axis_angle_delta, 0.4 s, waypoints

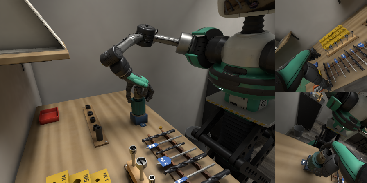R 429 -184 972, -3 -12 -99, -98 19 0, 63, tips 15 8 125, 24 86 126, 6 85 126, -10 42 57, -22 41 51. L 392 325 1102, 0 0 -100, -100 0 0, 96, tips 15 12 123, 21 -106 124, 4 -106 125, -13 -107 122, -28 -104 102. Base. Camera 699 366 1247, -41 -84 -37, -89 45 -2

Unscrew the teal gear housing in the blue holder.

right position: 0.0 -0.2 0.0; rotation: 0.00 0.00 -1.00 54.1; gripper: 6.6; thumb: 0.0 -0.1 0.0; index: -0.1 0.1 0.0; middle: 0.0 0.2 0.0; ring: 0.0 -0.2 0.7; little: 0.1 -0.2 0.6
left position: 0.0 -0.1 0.0; rotation: 0.91 -0.39 -0.17 0.1
base: 0.0 0.0 0.0
